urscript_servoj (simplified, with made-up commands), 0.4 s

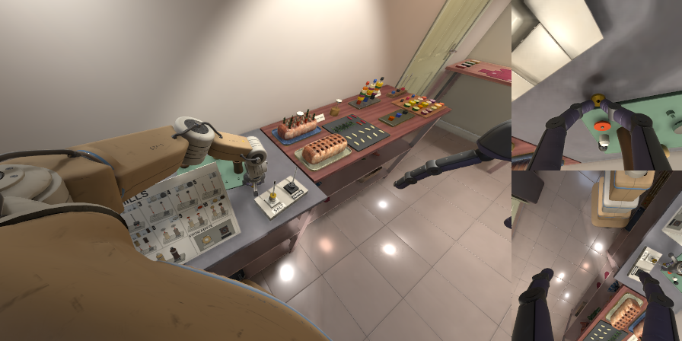R joints 135 15 -109 92 -84 43 72, 375 -166 438, 0 0 -100, 0 100 0, 126, tips 0 -74 146, 0 74 147. L joints 70 17 -110 54 -53 -22 76, 511 300 22, 30 22 -93, -60 80 0, 7, tips 0 13 146, 0 -11 147. Torso joints 670. Base. Head 30 48. Camera 85 40 678, 58 33 -75, 50 -87 0
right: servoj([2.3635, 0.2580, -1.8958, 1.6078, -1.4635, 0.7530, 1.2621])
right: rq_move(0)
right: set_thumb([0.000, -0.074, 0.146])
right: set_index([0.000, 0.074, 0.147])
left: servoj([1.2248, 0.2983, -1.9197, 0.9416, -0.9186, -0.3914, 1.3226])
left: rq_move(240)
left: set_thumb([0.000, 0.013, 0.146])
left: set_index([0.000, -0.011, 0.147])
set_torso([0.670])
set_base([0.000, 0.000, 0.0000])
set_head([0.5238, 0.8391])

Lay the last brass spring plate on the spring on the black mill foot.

right: servoj([2.3644, 0.2583, -1.8954, 1.6082, -1.4641, 0.7534, 1.2623])
left: servoj([1.3531, 0.3334, -1.8835, 1.1334, -1.0601, -0.4143, 1.3727])
left: rq_move(255)
left: set_thumb([0.000, 0.010, 0.145])
left: set_index([0.000, -0.006, 0.145])
set_base([0.000, 0.000, 0.0001])
